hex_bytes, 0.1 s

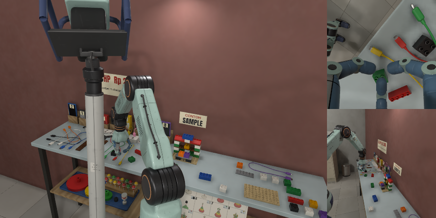R -215 764 1125, -1 100 -2, 17 2 98, 22, tips 0 -19 133, 16 9 132, -17 10 132. Base. Camera 829, 1 39 92, 100 -4 0

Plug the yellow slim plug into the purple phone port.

8067DD8487D3804800D79800800800800800800800800800800800800
